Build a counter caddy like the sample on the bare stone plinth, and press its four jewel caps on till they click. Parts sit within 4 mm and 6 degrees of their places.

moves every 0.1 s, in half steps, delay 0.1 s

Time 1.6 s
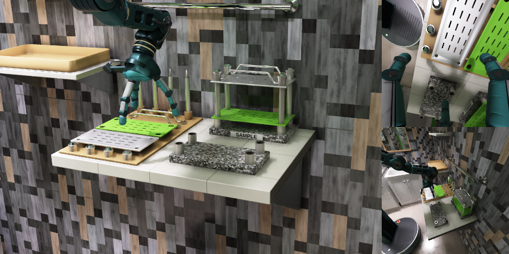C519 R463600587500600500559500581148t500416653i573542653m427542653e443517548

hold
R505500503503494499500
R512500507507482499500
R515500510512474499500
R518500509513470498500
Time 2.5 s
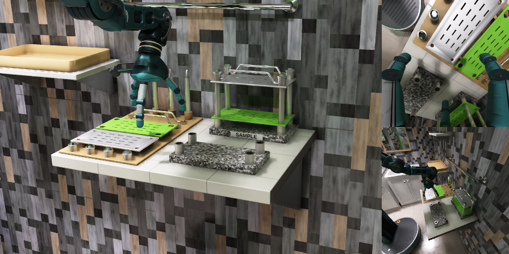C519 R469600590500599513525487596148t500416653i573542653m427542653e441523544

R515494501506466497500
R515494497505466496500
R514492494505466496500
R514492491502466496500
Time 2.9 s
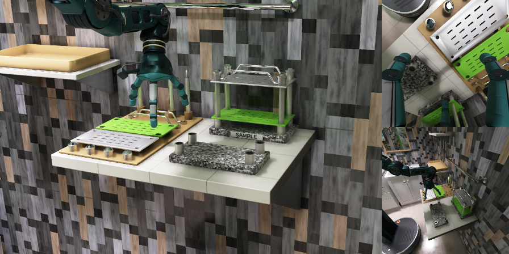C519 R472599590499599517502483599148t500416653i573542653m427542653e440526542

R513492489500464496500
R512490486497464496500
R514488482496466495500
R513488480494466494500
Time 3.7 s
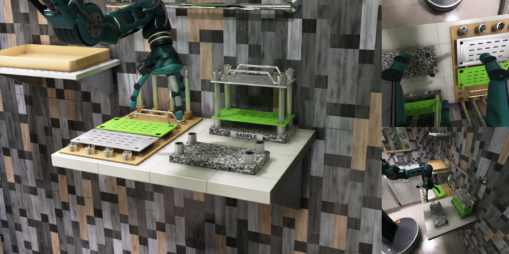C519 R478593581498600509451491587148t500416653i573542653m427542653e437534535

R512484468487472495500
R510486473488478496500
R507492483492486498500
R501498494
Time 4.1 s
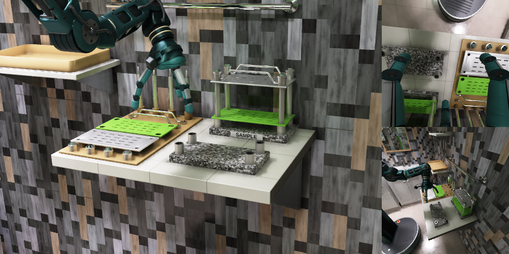C519 R480590574500600500435500576148t500416653i573542653m427542653e435537532

hold
hold
B501500501
B506500509
B514500524
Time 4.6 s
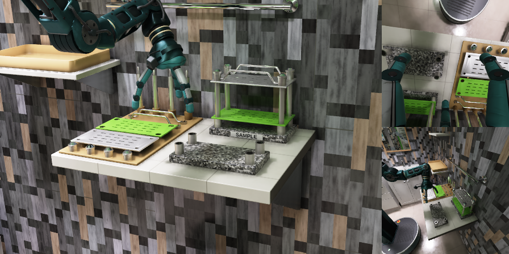C519 R480590574500600499434500575148t500416653i573542653m427542653e435537532

R500500504 B524501540
R501502507500500500500 B532502553
B538502561
R499504506 B541502566
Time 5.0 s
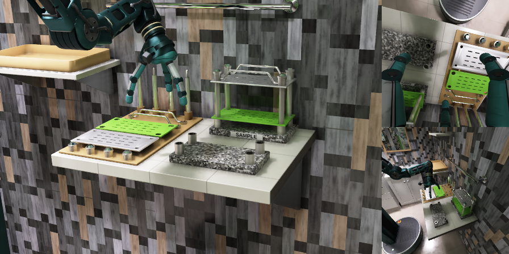C519 R473589590500600500426500567148t500416653i573542653m427542653e433538543

B542503569
B542503569
B538502561
B532502551
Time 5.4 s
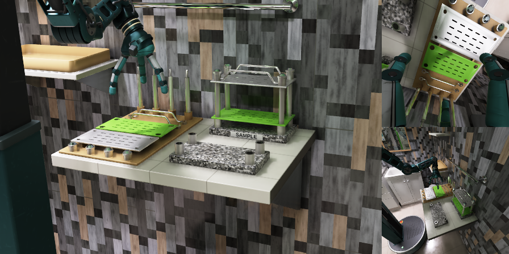C519 R456590621500600500413500550148t500416653i573542653m427542653e426537566

B525501542
B517501526
R503496495 B508500511
R504496493
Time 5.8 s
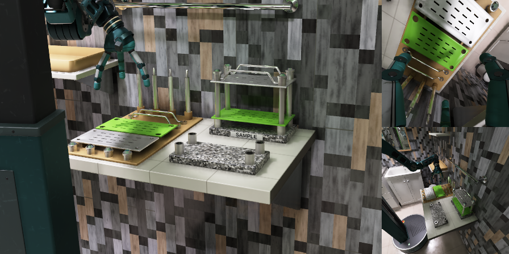C519 R442590638500600499408500538148t500416653i573542653m427542653e420537578

hold
hold
hold
hold
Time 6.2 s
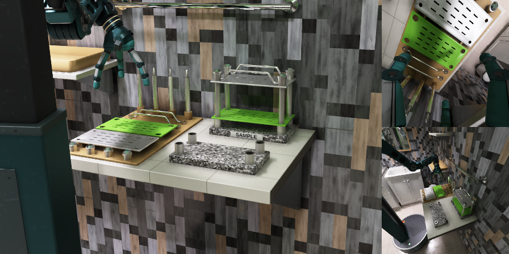C519 R442589637500600500408500538148t500416653i573542653m427542653e420538579

hold
R500500500
hold
hold
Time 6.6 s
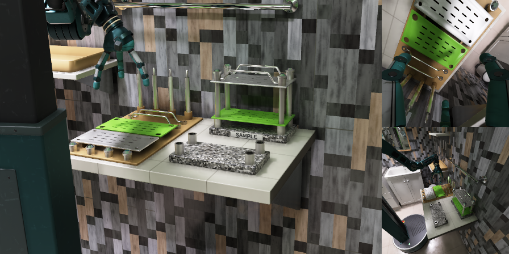C519 R442590637500600500408500538148t500416653i573542653m427542653e420538579

hold
R499510502e500510500
R500526500e500526500
R500538500e500538500
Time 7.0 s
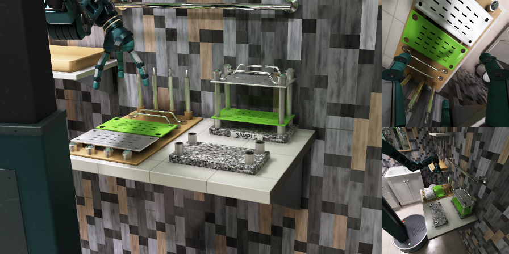C519 R442591637500600500408500538148t500416653i573542653m427542653e420538579

R500542500e500542500
R500540500e500542500
R500528500e500532500
hold
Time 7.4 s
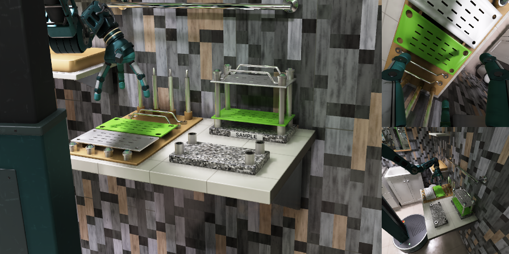C519 R442600637500600500408500538148t500416653i573542653m427542653e420547579

hold
hold
hold
hold
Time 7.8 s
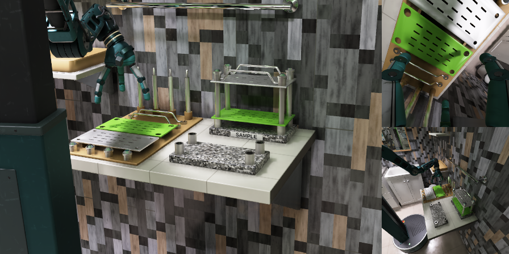C519 R442601637500600500408500538148t500416653i573542653m427542653e420549579

hold
Rt500495498i504503498m496503498
Rt500487492i512507493m488507493
Rt500480487i518510488m482510488
Rt500481485i518510486m482510486
hold
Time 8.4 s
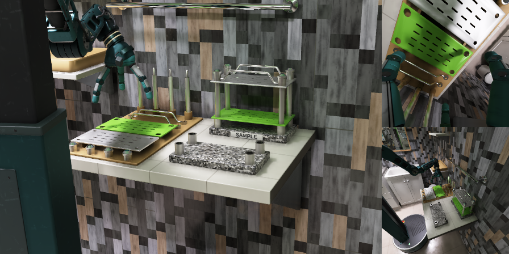C519 R442601637500600500408500538148t500404646i582548647m418548647e420549579

hold
hold
Ri502501499m498501499
R503500499500498500500t500505505i497498502m503498502
R511502497501490498500t500511509i491495506m509495506
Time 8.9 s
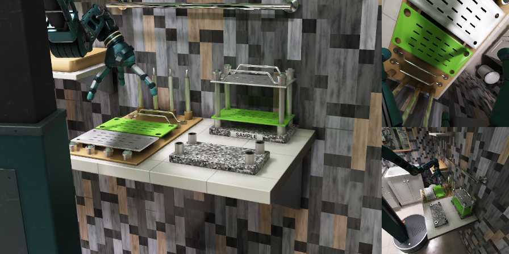C519 R442601637500600500407500538148t500392635i594554638m406554638e420549579

R519504494503482499500t500512510i489494508m511494508
R526506493504476497500t500512508i490494507m510494507
R531508494504472497500t500503502i494497504m506497504
R530510491504470497500t500502501i496497503m504497503
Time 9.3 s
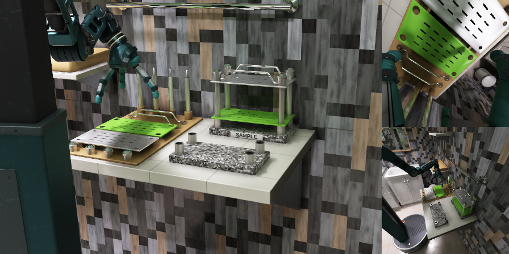C519 R446602636501600501404501527148t500404645i584548645m416548645e421551575

R529514493504470497500t500501501
R529522493504472497500
R529530493504474497500t500502501i495497503m505497503
R523542494504478497500t500513504i481489507m519489507
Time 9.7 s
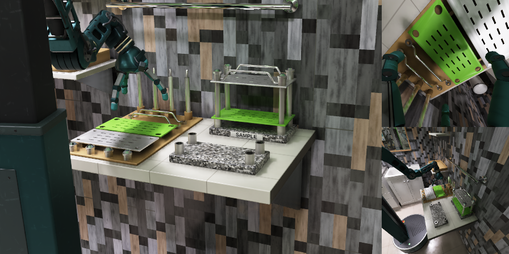C519 R452605635502600504400502504148t500407647i580546648m420546648e422555569

R515548497504486497500t500504501i495497502m505497502
R506536497501494498500t500512505i487492505m513492505
R501520498t500493499i511506496m489506496
R499510502
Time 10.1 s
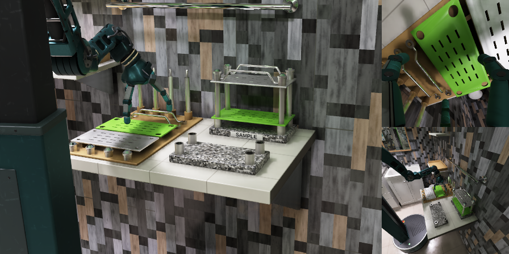C519 R456614634503600506400503493147t500415650i569540652m431540652e423557564

Rt500492497
hold
hold
hold
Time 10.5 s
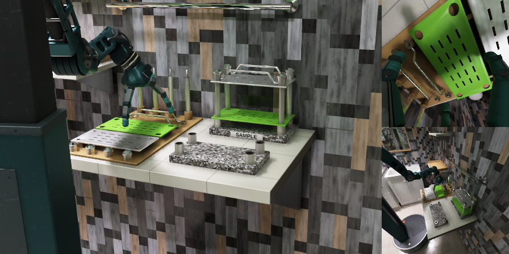C519 R456615634503600506400504493148t500409649i579546649m421546649e423557565

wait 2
R500502500
R500512500
R500520500
R500522500
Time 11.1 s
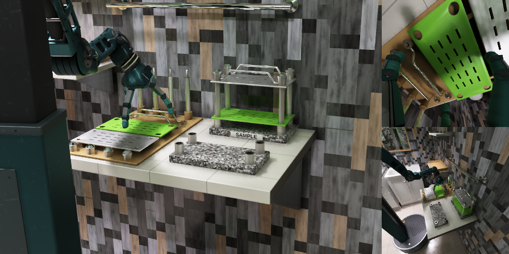C519 R456618634503600506400503493148t500408648i579546649m421546649e423557565

R500518500
R500512500
R501506503
R502504505
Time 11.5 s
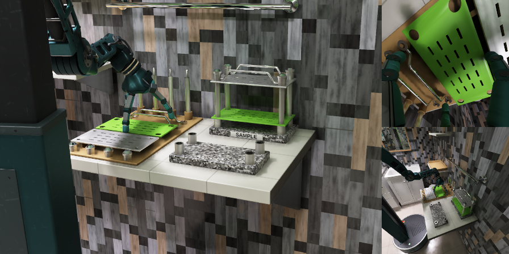C519 R456620634503600506400503493148t500408648i580546648m421546649e423557565

R505502507
R505502507
R502502508
R502500505i498499501
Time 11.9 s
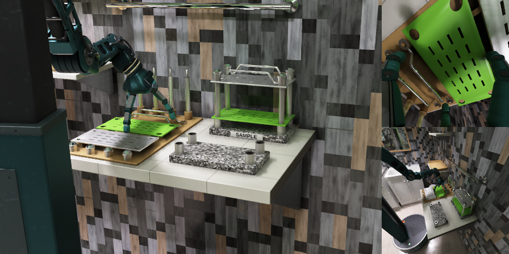C519 R457621635503600505400503493148t500408648i581547647m421546649e424556567

hold
R498504495i497498501
R496506491
R495508488
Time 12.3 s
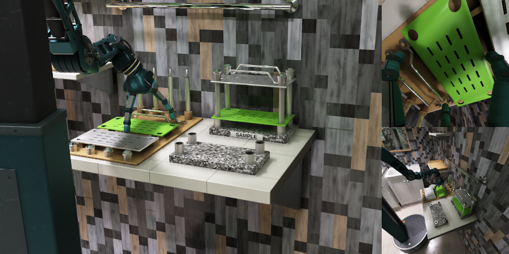C519 R456621635503600506400503493148t500408648i579546648m421546649e424556567

R495508488497500501500i501500500
R497510494493500505500
R497510496490500506500
Ri502501499
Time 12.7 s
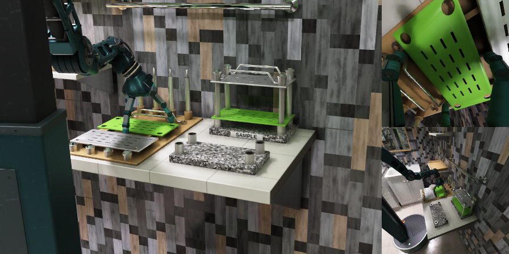C519 R456623633501600502400501493148t500409649i578545649m421546649e423556566

R500500500497500501500i502501499
hold
Rt500506503i496498503m505497503
Rt500512504i491495504m510494504
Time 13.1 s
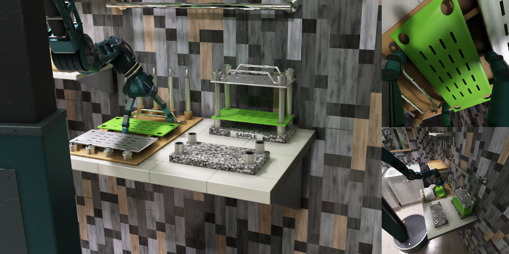C519 R455623633500600500400500493148t500409649i579546648m421546649e424555568

Rt500512504i489494504m511494504
Rt500500499i498499501m501499501
Rt500501501i494496503m505497503
Rt500505503i489493505m510494505
Rt500508503i487493505m512493504
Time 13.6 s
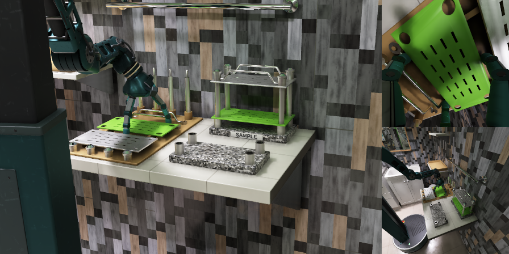C519 R455623633500600500400500493148t500416651i573542652m428542652e424555568

Rt500510503i486492504m513493503
hold
hold
hold
R500482500
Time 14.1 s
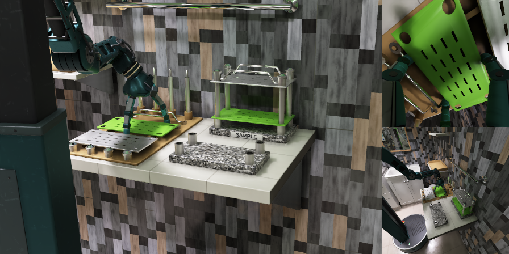C519 R455623633500600500400500493142t500422654i572542652m434538654e424555568

R502464496
R514450487
R530448473
R552466453
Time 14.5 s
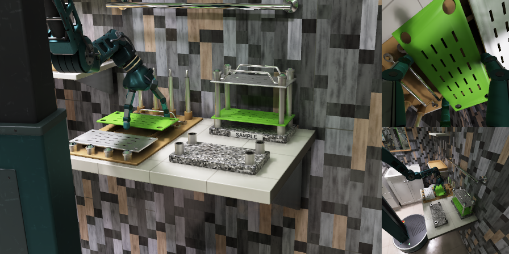C519 R457617632500600500400500493142t500422654i573542652m434538654e424556566

R569490435
R577500428
R580500427
R580500427
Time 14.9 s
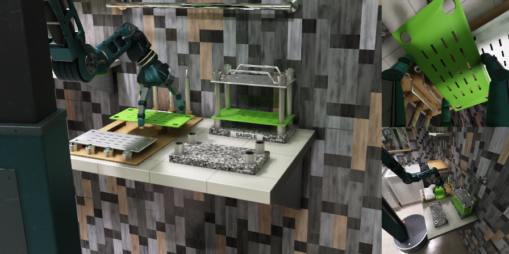C519 R470612619499600500400499493142t500422654i573542652m434538654e427560557

R578500426
R578500426
R580498427
R578498426
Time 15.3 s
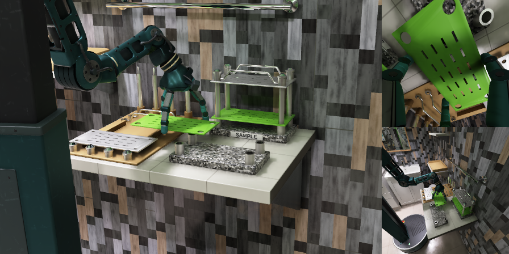C519 R490613600499600500400499492142t500422654i573542652m434538654e432562547

R577500428
R577500428
R576500429
R565506442
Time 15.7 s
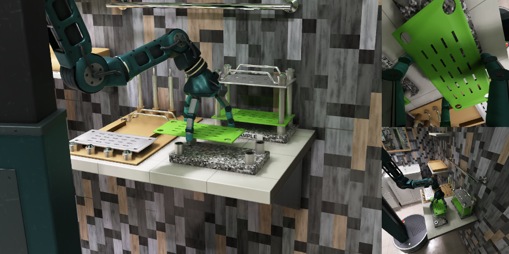C519 R505613585499600500400499492142t500422654i573542652m434538654e436562543

R548514456
R527518476
R506518492
R498512499
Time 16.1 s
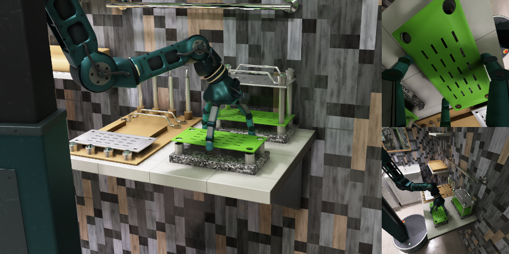C519 R515615575499600500400499493142t500422654i573542652m434538654e441561541

R497504501
R499500502500498500500
hold
R500500500500500500500
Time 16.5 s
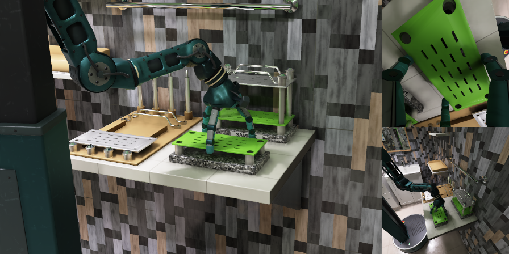C519 R515617575500600500400500492142t500423654i573542652m434538654e440561541

hold
Rt500501500i490494503m504498501
Rt500494498i498499501m495503499
Rt500489496i504502498m489506496
R500500500t500489496i505503498m489506496
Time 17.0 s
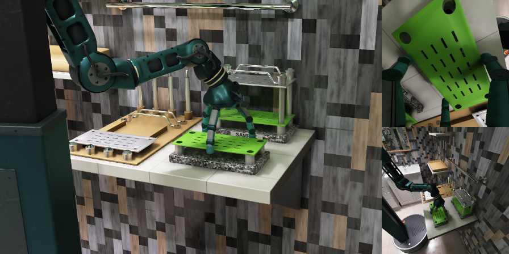C519 R515617575500600500400500492144t500421654i573542652m433539654e440561541

Rt500492496i505503497m491505495
Rt500497499i503501499m497502498
hold
hold
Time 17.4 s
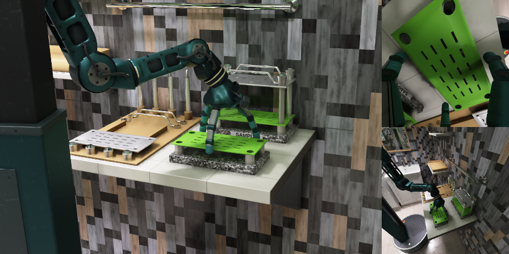C519 R515617575500600500400500492148t500410649i578545649m422545649e440561541

Rt500501500
hold
Ri499500500
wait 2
R500494500
R500484500t500503502i497498502m503498502
R500470500t500508503i492496503m508496503
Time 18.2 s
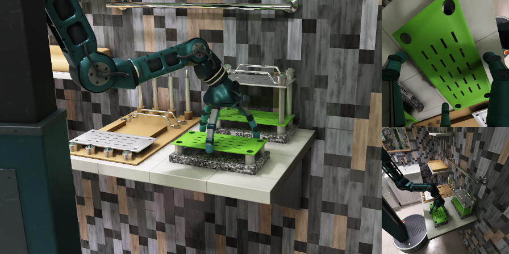C519 R515615575500600500400500492148t500411650i577544650m423545650e440561541

R499458502t500512503i489494503m511494503
R492450507i491495501
R484448517503500499500t500506500i490494500m509495500
R473460529i490495500m510494500
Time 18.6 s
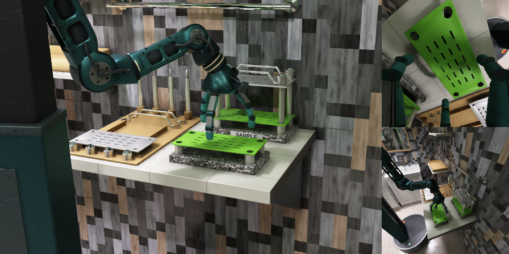C519 R514606576500600501400500492138t500423653i566538653m433539653e441561542

R463474539503500499500t500505500i490494500m510494500
R459482544505500498500t500508500i490494500m510494500
R458482546505500498500t500509500i490494500m510494500
R459482544505500498500t500509500i490494500m510494500
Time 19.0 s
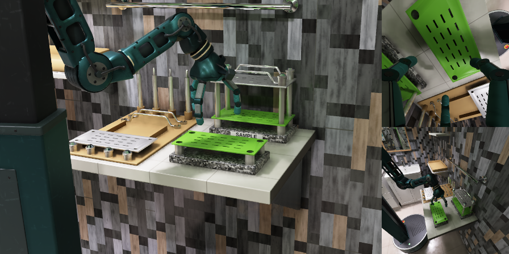C519 R506600585502600504400502492114t500430653i554531653m445532653e438562543

R459482544t500508500i490494500m510494500
R459482544503500499500t500508500i490494500m510494500
R460482546505500498500t500509500i490494500m510494500
R460482546505500498500t500509500i490494500m510494500
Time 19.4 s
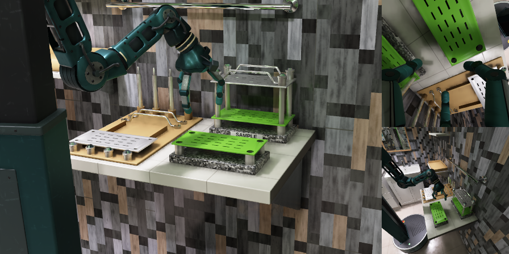C519 R497596595504600507400504492089t500440653i542524653m457525652e434562546

R459484544505500498500t500510500i490494500m510494500
R460482545505500498500t500509500i489494500m510494500
R463482548505500498500t500512500i489494500m511494500
R469484554505500498500t500512500i489494500m511494500
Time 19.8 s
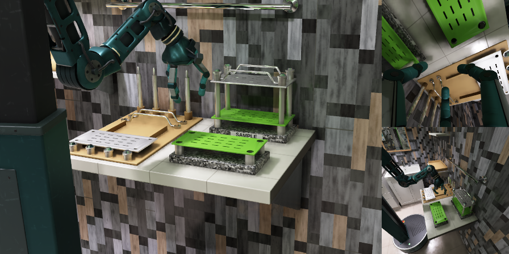C519 R489592606505599511400506493063t500452653i530518653m468518653e432562549

R474486554505500498500t500512500i495497500m509495500
R481486558505500498500t500512500i495497500m505497500
R488488561505500498500t500513500m503498500
R494488562505500498500t500502499i496498499m503498499
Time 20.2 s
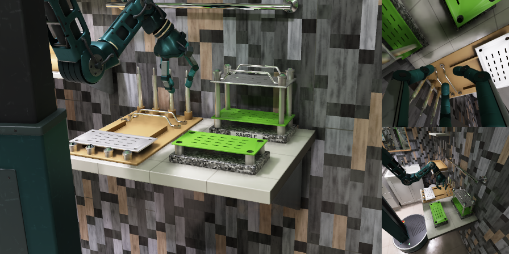C519 R484589618507599515401508493040t500467653i522513653m478513653e432560555

R501490562505500498500t500504498i493496497m507496497
R508492561505500498500t500504500i500500499m501500500
R511494560505500498500t500504499i498499499m502499499
R513494561505500498500t500506499i495497498m504497498
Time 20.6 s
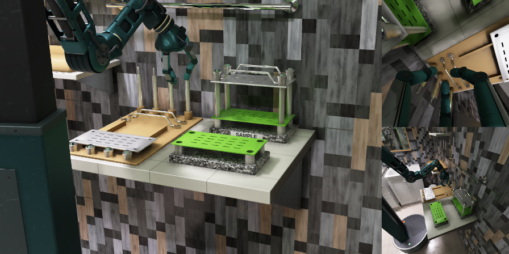C519 R485587634509598519401510493030t500474652i519511651m481511652e435554566

R513494561505500496500t500501500i502501501m497501501
R513494557505500496500i501500501m499500501
R512496549505500498500i505503502m495503502
R510496541t500500501
